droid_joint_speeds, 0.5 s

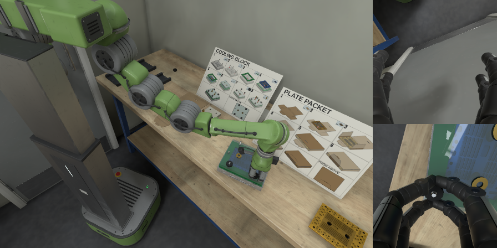R joints 89 38 17 50 132 131 39, 91 -764 70, 0 0 -100, 100 8 0, 0, tips 20 -3 145, 18 5 146, -18 1 144, -18 -7 146. L joints 80 0 -11 126 67 -156 -58, 133 488 -8, 0 0 -100, -70 71 0, 126, tips 18 74 147, 18 -74 147, -18 -74 147, -18 74 147. Torso joints 748. Base. Camera -447 -696 832, 64 28 -71, 41 -91 0

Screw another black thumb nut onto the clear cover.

[0.00, -0.01, 0.04, -0.03, 0.00, 0.01, -0.29, 1.00, 0.001, -0.031, 0.013, 0.000, 0.037, 0.016, 0.000, 0.037, 0.017, 0.000, -0.036, 0.016, 0.00, 0.00, 0.00, 0.00, 0.00, 0.00, 0.00, 0.00, 0.000, 0.000, 0.000, 0.000, 0.000, 0.000, 0.000, 0.000, 0.000, 0.000, 0.000, 0.000, 0.000, 0.000, 0.000, 0.000]
